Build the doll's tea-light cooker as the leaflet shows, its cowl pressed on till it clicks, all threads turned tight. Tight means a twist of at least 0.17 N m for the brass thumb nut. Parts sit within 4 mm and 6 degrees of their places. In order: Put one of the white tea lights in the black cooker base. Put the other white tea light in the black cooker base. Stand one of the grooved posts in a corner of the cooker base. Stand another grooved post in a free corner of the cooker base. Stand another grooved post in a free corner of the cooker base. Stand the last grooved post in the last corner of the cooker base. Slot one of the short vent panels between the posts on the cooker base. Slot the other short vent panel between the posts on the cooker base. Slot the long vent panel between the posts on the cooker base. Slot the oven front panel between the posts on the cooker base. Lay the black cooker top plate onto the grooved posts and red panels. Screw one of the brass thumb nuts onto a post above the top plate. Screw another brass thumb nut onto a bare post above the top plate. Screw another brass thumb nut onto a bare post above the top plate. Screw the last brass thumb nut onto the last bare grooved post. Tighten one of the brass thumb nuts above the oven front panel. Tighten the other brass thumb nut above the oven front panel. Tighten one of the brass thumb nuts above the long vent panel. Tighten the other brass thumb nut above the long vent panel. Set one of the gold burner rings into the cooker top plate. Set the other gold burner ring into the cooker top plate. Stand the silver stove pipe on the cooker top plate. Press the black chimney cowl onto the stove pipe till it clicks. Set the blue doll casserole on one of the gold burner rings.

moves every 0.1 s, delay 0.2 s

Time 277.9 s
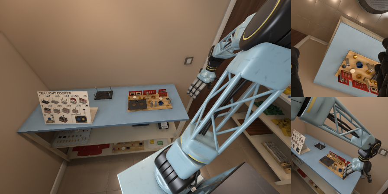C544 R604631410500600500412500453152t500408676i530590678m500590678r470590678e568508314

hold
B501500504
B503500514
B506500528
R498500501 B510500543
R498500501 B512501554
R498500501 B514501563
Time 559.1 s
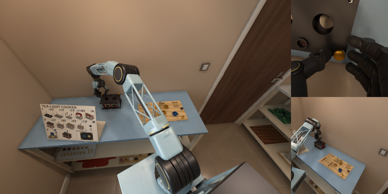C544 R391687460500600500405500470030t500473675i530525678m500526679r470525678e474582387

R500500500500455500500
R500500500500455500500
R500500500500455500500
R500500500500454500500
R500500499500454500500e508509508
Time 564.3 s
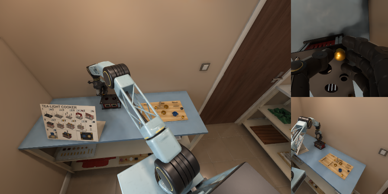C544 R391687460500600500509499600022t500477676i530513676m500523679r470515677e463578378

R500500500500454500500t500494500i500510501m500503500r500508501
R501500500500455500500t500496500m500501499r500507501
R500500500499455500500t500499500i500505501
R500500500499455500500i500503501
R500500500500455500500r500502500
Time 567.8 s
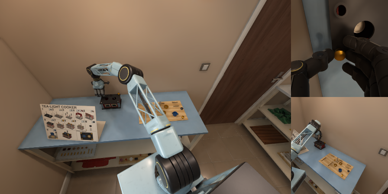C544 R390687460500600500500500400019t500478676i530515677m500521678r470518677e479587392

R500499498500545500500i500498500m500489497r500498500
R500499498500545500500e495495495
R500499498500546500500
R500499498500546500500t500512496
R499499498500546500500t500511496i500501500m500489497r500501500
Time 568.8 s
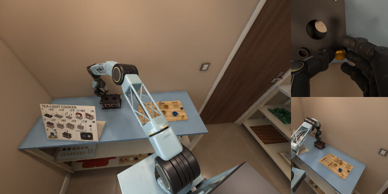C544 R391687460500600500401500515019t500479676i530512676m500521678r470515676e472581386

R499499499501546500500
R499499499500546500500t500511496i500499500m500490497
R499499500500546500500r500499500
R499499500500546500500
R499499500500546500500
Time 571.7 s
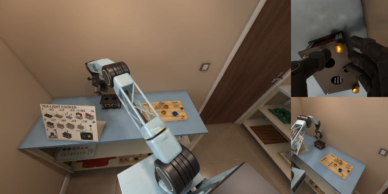C544 R390680460500600500529500596032t500471676i530526678m500527678r470526678e462575376

R526499496500496500500
R535499494500495500500
R542499492500493500500
R548499491499491500500
R552500490499489500500
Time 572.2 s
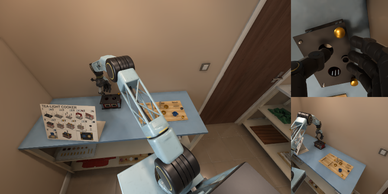C544 R402680458500600500523499597033t500471676i530527678m500527678r470527678e469566376

R554500490500488500500
R554500490500488500500
R553499490499487500500
R553500490499487499500
R554500490499487499500
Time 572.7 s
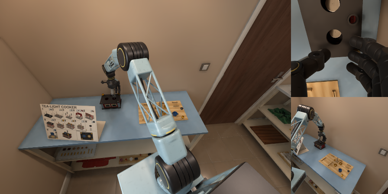C544 R429680453500600501502499600033t500471676i530527678m500527678r470527678e486549374

R553499489499486499500
R553499490499486500500e537483496
R553500491500486500500e537484496
R553501490500486500500e536485495
R553500490499486499500
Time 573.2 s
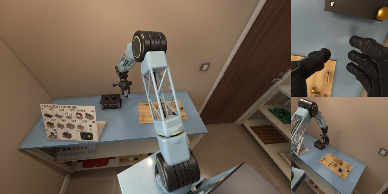C544 R456679448500600500477500597033t500471676i530527678m500527678r470527678e504538371

R553500490499486499500
R553499491499487500500
R553500489499487500500
R553500490500487500500
R553500490500488500500
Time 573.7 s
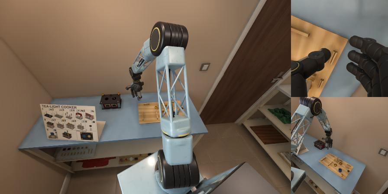C544 R484679442500600500454500589033t500471676i530527678m500527678r470527678e522531368

R552499490500489500500
R551500490499489499500
R547501491499490499500
R542500492500492500500
R535502493500494500500e523498494
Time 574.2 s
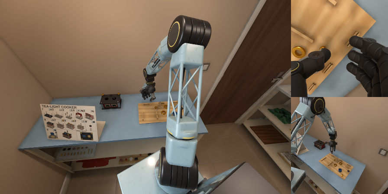C544 R511680437500600500436500577033t500471676i530527678m500527678r470527678e538526362

R528505494500495499500
R518509497499497499500
R509510499
R504508499500499500500
hold
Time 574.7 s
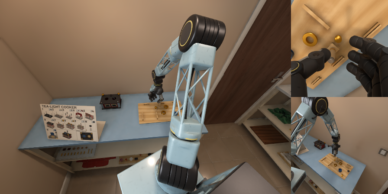C544 R525682434500600500429500570033t500471676i530527678m500527678r470527678e548526360

hold
hold
R500507501500499500500
R500516501500498500500
R500525500500495500500
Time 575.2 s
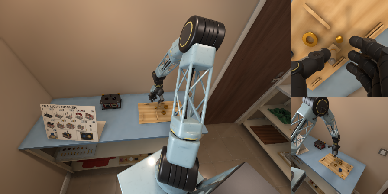C544 R526684434500600500428500570033t500471676i530527678m500527678r470527678e548527361

R500530500500493500500
R501532500500493500500
R501531500500493500500
R500526500500494500500
R499521500501495500500
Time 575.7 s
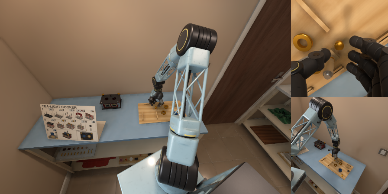C544 R526698435500600500422500562033t500471676i530527678m500527678r470527678e549534369

R500515500501497500500
R500511500500498500500
hold
hold
R500499500
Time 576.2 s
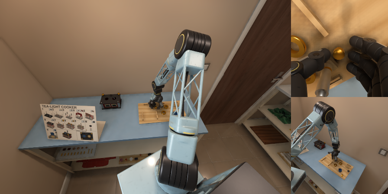C544 R526707434500600500418500557033t500471676i530527678m500527678r470527678e549540375

hold
Rt500503500i500498500m500499500r500499500
Rt500506500i500495500m500496500r500495500
Rm500492500r500492500
Rt500506500i500495500m500496500r500495500
Rt500506500i500495500m500496500r500495500
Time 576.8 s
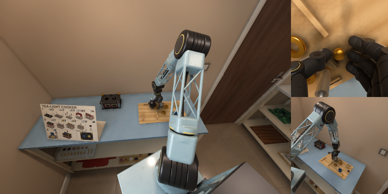C544 R526707435500600500418500557028t500474676i530524678m500525678r470524678e549540376

R500500500t500502499i500495500m500496500r500496500
Rt500503499i500500499m500499500r500499500
Rt500504498i500501499m500498499
hold
Rt500505498i500499500m500496499r500499499
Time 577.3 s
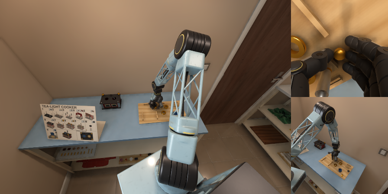C544 R526707434500600500418500557021t500477676i530519678m500521678r470518678e549540375

hold
R500499500t500504499m500495499
R499492500r500499500
R498484500500499500500
R495474500500497500500
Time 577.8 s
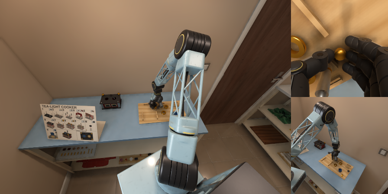C544 R526707434500600500418500557020t500479675i530518677m500522678r470517677e549540375

R490468500500492500500
R479464501500482500500t500504499i500499500m500494498
R469465501500472501500t500505499m500493498r500499500
R460471502500464501500t500506499i500498500e506495492
R455477503500460501500t500507498m500492498r500498500
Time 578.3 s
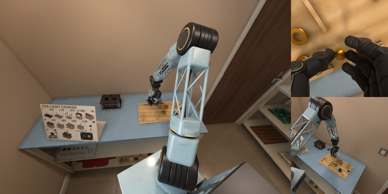C544 R520692435500600501409500541020t500479675i530518677m500522678r470517677e549533368

R451484503499458501500i500498499m500491497r500498499
R451489503499457501500t500507497
R452494503499457502500t500508497i500498499m500489496r500498499
R453496503499457502500m500489497
R453498503499457502500i500499500r500499500
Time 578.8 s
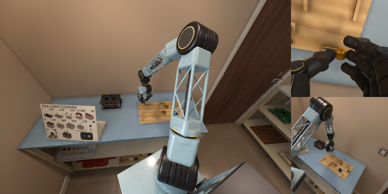C544 R496682436499600499405498468019t500480675i530515676m500522679r470514676e550533368

R453499503499456501500
R453500503499456501500e494526524
R453500503499457501500e491527525
R452501502499457501500e486528525
R450500502499457501500e481528523
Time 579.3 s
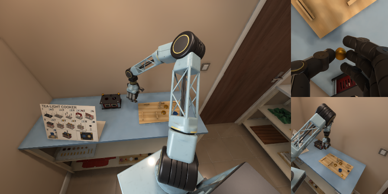C544 R471681438498600496456496410019t500480675i530514676m500522679r470513676e548544379

R449500502499459501500e476529522
R450500503499461500500e473528520
R455500502499467500500
R460501502500473500500
R468501501500479500500
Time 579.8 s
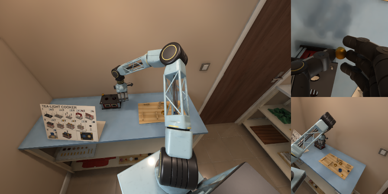C544 R446681439502600494528493404018t500481675i530514676m500522679r470513676e537559391

R475503501500484500500
R485506501500490500500
R492507500500495501500t500506498m500488496
R498505500t500505499m500489496
R499503500t500502500i500502501m500491497r500502501
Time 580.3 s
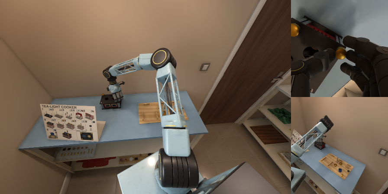C544 R433683439504600494555493417018t500481675i530514676m500522679r470513676e526568396

Rm500492498
Ri500502501m500493498r500502501
hold
Rt500503499
R500499500i500501500m500494498r500501500
R499499499501500499500
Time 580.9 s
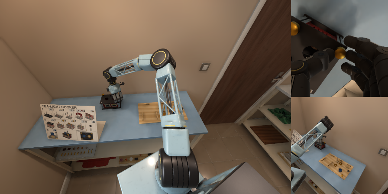C544 R432684439504600494556493417019t500479676i530516677m500521679r470515677e525569397

R498498498
hold
R500500499500500499500
R500501500
R499502499
R499503499
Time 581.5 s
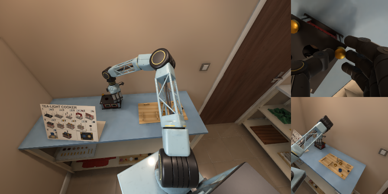C544 R432684439505600495556493417019t500479676i530517677m500521679r470516677e524568396

R499503499
R499502500
R500502500
R501502500
R501502500
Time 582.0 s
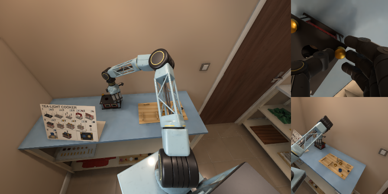C544 R431685439505600495556493417019t500479676i530517677m500521679r470516677e523569396

R500502500
hold
R500499500
hold
hold
hold
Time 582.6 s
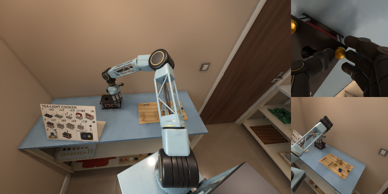C544 R431686439505600495556493417019t500479676i530517677m500521679r470516677e523569397

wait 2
R501499500500519500500
R501499501500539500500
R501499501500549500500t500504499i500499500m500493498
R502500501500550500500t500505498r500499500e496487493
R502500501501550500500t500506498m500492497
R502500501501550500500t500507497i500499499r500498499
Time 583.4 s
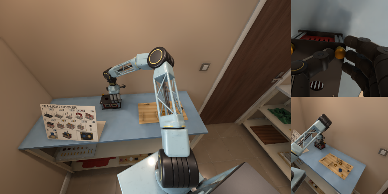C544 R431686439502600493506493400019t500479676i530517677m500521679r470516677e521566395

R503499500500550500500t500508497i500498499m500491497
R503499499500549500500r500498499e494484489
R503499499500549500500t500509497
R502499499500550500500
R502499498500550500500i500499500m500490497
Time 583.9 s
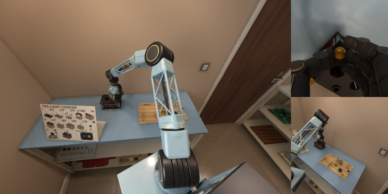C544 R432686440496600494426493433018t500479676i530515676m500521678r470514676e518557389

R502499497500548500500
R501499497500547500500
R501499497500547500500
R500499497500548500500t500507498
R500499497500548499500
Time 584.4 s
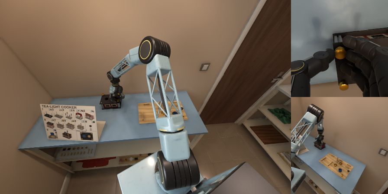C544 R433686439493600499400493506018t500480676i530514676m500521679r470514676e510548381

R499499497501547499500t500506498e476488482
R499499497501547500500m500491497
R499499497500548500500t500506498i500501501r500500501
R498499497500549500500t500505499r500501501
R497499498500549499500t500505498m500492497
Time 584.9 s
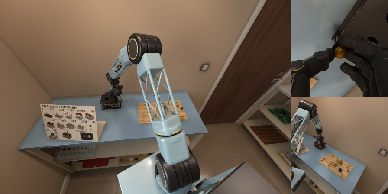C544 R433686439495600505447493584019t500480676i530514676m500521679r470513676e499541372

R497498498501549500500t500504498i500501500m500493497r500501500
R497499498501549500500t500504499m500494498
R497499498500549500500i500501500m500493498r500501500
R496499499500550499500t500505498m500492497
R496499500500551499500m500491497
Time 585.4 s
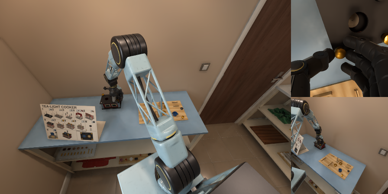C544 R433686438501600507532493595019t500479676i530516677m500522679r470515677e484539363

R496499500500552500500
R497499500501552500500
R497499501501551499500t500505499i500499500m500490497r500499500e478508490
R497499501500551499500t500506498
R498499502500552500500
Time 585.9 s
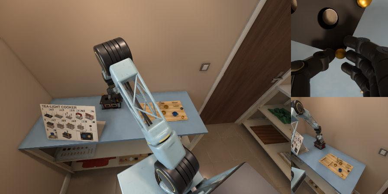C544 R432686438506600504595493531019t500480676i530516677m500522679r470515677e470542356

R498499501500552500500t500504499m500491497
R498499501500552500500i500501500m500492497
R499499502500552500500t500503499r500501500
R499499501500548500500t500502499m500493498
R499499500500530500500i500501500
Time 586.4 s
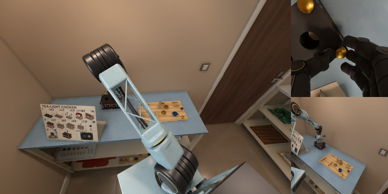C544 R432686438506600497581493442019t500480676i530515677m500523679r470514677e460547353

R500499500500512500500m500492497
Rt500503499m500492497
Rt500504498m500492497
Rt500504499i500499500m500494498
Rt500501500i500499500m500498500
R500499500500497500500t500499500i500501500m500501500
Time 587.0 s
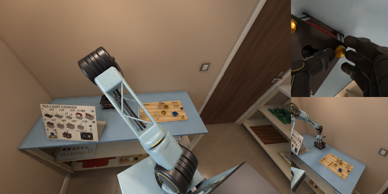C544 R431686439505600495555493416019t500480676i530517677m500521678r470515677e456550351

R502500500502482502500r500501500
R504500500503466505500t500499500i500502500m500501500r500502500
R504499500503456506500t500498500i500502500r500502500
R503500500502452503500t500496500i500504500m500503500r500504500
R501500499501450501500t500493499i500506500m500505499r500507500
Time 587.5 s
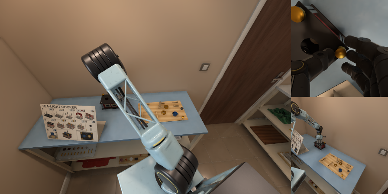C544 R432686439501600499579498438022t500478676i530518677m500524679r470516677e460547352

R500500499500449500500i500506500m500504499r500507500
R500499500500449500500t500497500i500504501m500501500r500505501e523496515
R500500501500449500500m500498500r500503501
R500500500499448500500
R501500500499448500500t500501500
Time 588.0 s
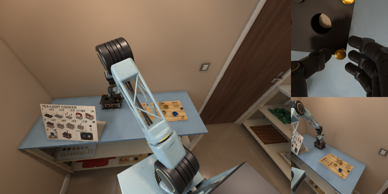C544 R432686439500600500597500524032t500472676i530524678m500527678r470524678e471543358

R501500500500448500500
R501500500500447501500
R500501499499447500500
R500501500499448500500
R500501500500449500500
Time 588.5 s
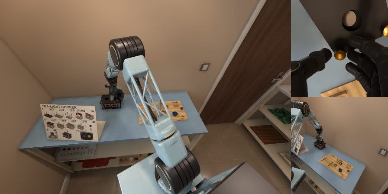C544 R432686439500600500545500589030t500472676i530525678m500526678r470525678e482542365

R500500500500449501500e523503515
R501500500499449500500
R501500501499450500500
R500500500500450500500
R500500499500450500500
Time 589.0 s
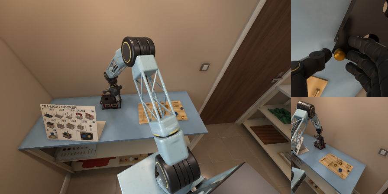C544 R432687439501600500447500585030t500472676i530525678m500526678r470525678e492544372

R500500499499450500500
R500501500499450500500e522509515
R500500501500449500500
R501500500500449500500
R500501500499450500500
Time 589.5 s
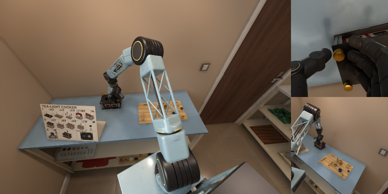C544 R432687438500600500401500511030t500472676i530525678m500526678r470525678e502547378

R500501500499451500500
R501500500500451500500
R500500500500451500500e520513512
R500500500499452500500
R500501500499452500500
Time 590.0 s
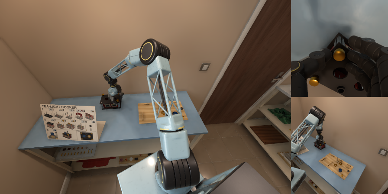C544 R432687439500600501430501428030t500472676i530525678m500525678r470525678e512552385

R500500500500453500500
R500501499500453500500
R501501500499454500500e520519514
R500501500499454500500e522523515
R501500501500456500500e521524515
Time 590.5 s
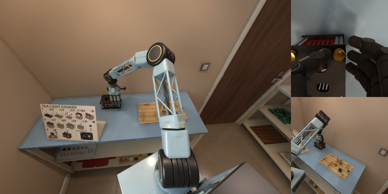C544 R432687439500600500509500400030t500472676i530525678m500525678r470525678e520559391

R500500500500470500500
hold
hold
hold
Rt500502500i500498500m500498500r500499500
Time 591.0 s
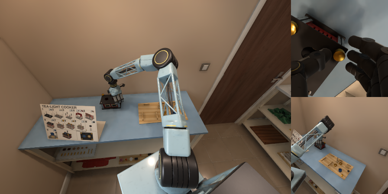C544 R432687439500600500557500418030t500472676i530525678m500525678r470525678e528568396

R499500499t500505500i500495500m500495500r500495500
Rt500505500i500494500m500495500
Rt500505500i500494500m500495500r500495500
Rt500501500i500499500m500499500r500500499
R500500500500503500500t500506498i500498499m500497499r500498499
R500500500500518500500t500511496i500496498m500495498r500496499
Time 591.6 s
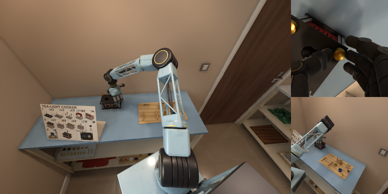C544 R432687438500600500556500417022t500476676i530519678m500521678r470520678e528568396

R500500500500534500500t500514494i500494497m500493497r500494498
R501500499500544500500e491487492
R501499499501547500500t500513495i500496499m500491497r500496499
R501499498501548500500
R501499498500548500500
